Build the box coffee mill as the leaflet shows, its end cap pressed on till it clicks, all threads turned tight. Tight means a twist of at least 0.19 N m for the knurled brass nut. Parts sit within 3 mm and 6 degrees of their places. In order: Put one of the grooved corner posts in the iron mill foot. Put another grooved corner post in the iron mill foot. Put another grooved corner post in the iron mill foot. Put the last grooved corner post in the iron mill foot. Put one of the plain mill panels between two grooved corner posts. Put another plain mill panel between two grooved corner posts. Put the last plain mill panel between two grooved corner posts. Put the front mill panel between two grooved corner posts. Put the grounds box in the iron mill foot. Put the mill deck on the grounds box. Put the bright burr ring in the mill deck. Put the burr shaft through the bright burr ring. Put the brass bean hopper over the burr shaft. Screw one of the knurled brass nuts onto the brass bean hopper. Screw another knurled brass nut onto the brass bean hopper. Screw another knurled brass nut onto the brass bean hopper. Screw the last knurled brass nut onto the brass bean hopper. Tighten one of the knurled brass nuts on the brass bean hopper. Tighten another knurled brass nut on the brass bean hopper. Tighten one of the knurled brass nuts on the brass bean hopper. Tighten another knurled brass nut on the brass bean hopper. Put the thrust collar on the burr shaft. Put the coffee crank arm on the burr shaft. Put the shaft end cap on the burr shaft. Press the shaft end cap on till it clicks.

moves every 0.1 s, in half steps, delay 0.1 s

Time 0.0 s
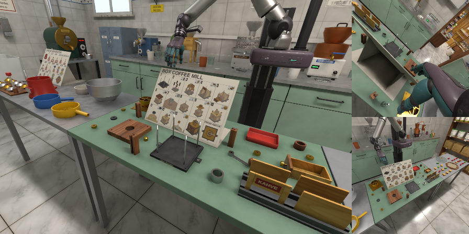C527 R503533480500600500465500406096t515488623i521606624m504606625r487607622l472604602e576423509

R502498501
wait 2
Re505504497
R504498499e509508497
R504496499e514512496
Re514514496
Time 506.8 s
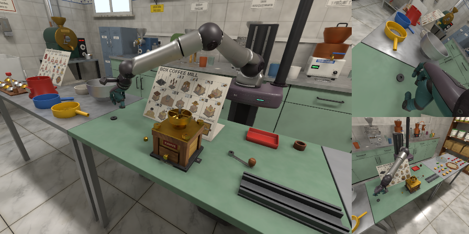C527 R424588445501600501426500567028t516517607i516576608m506544574r490540566l479539560e529503428

R460554525499494502500
R487538508
hold
hold
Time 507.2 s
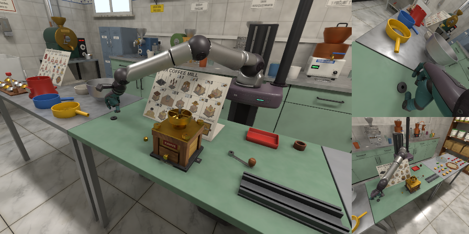C527 R419595449500600501424500565028t516517607i516576608m506544574r490540566l479539560e524510433

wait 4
R504498499
hold
hold
R503496499
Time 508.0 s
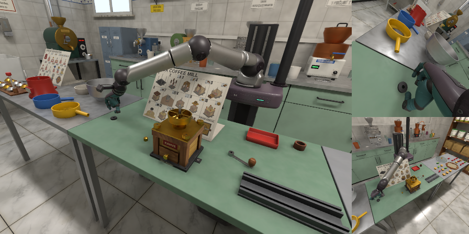C527 R419595448500600500424500565028t516517607i516576608m506544574r490540566l479539560e525510432

hold
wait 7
R502518501
R502538501497498501500
R502554501
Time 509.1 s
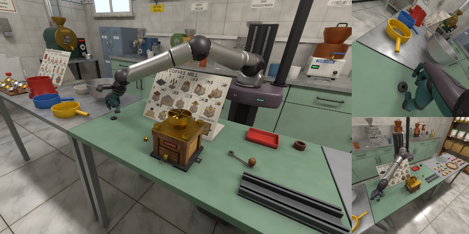C527 R419597448500600500424500565028t516517607i516576608m506544574r490540566l479539560e524512432

R502552501
R502540501500500500500
R504526501
R502512501
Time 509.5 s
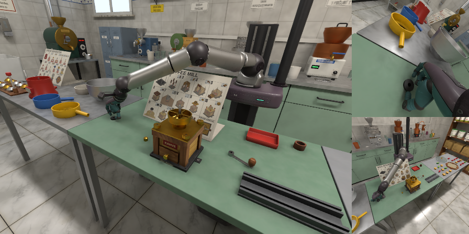C527 R419605448500600500424500565028t516517607i516576608m506544574r490540566l479539560e523517433

hold
hold
hold
Rt501505500i501495501
hold
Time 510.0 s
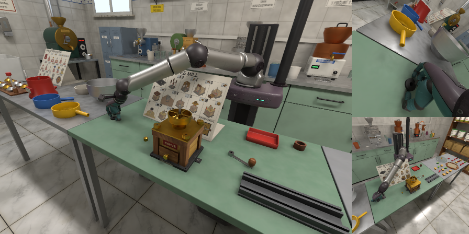C527 R419606448500600500424500565028t516517607i516576607m506544574r490540566l479539560e523518433

hold
Rt500503500i500495500
Ri500495500
Rt500501500i500495500
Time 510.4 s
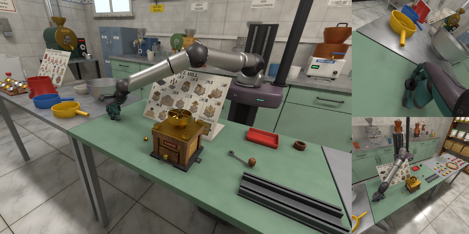C527 R419606448500600500424500565019t516522607i517570607m506544574r490540566l479539560e523518433

R504500501t500499500i500500501
Rt500501499i500499499m500500499r500500499l500500499
Rt500503499i500498499m500500497r500500497l500500497
hold
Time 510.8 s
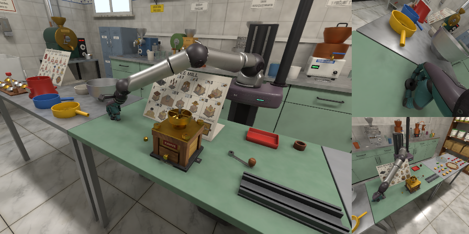C527 R419607448500600500424500565018t516523606i517568607m506544573r490540565l479539559e523518433

R502492501t501504499i501496499m500500497r500500497
R502482501m500500497r500500497l501501498
R502470501m500500497l501501498
R504462499t500503499m500500497r500500497l501501498
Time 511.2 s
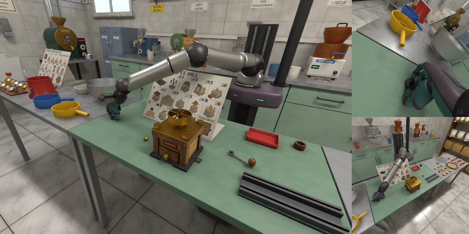C527 R419605448500600500424500565017t517524606i518568607m506544569r490540561l479540556e523516433

R508458496i500495499m500500497r500500497l500500498
R515456492
R529448480m500501497r500501498l500501498
R552434462500502500500
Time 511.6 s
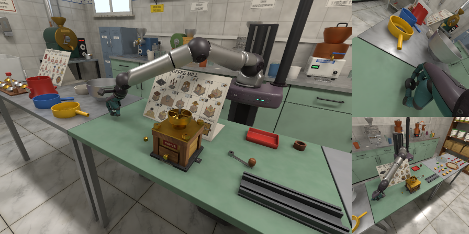C527 R421597447500600500424500565017t517524607i517568608m506544566r490540559l479540553e526510431

R575422444
R593418433r499501499
R603418426500502500500
R609420421500504500500
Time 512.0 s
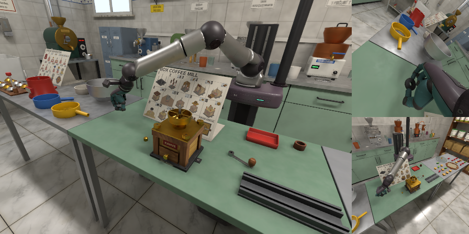C527 R435584436500600499425500566017t517524607i517568608m506545564r490541558l479541552e539494420

R612422420
R613424421501504498500
R613426421
R614428419
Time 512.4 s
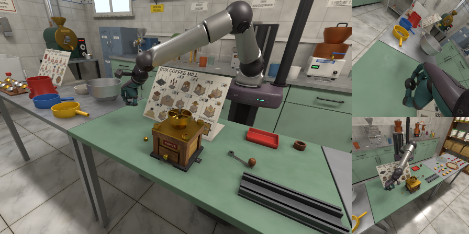C527 R454571422499600499426500567017t517524607i517568608m506545564r490542557l479541552e557481412

R613430416501502498500
R615432417500504500500
R615432417
R615436417502504501500
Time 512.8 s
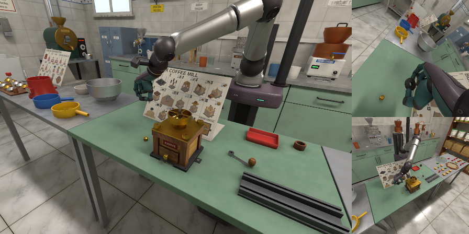C527 R474559407499600499427500568017t517524607i517568608m506545564r490542557l479541552e576473409

R615438417
R615440417501504498500
R615448415
R615458417
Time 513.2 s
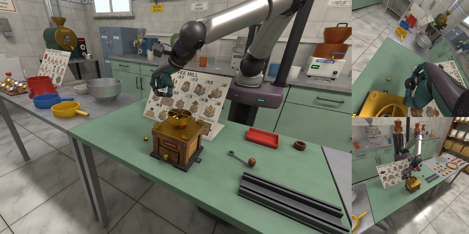C527 R494549392499600499428500570017t517524607i517568608m506545564r490542557l479541552e593467410

R596484430501502498500
R563516453
R530532478
R511526493
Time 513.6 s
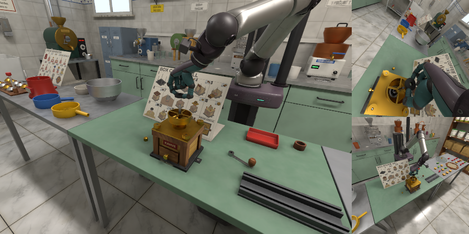C527 R507549382500600500429500570017t517524607i517568608m506545564r490542557l479541552e600468409

hold
hold
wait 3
R497500503
hold
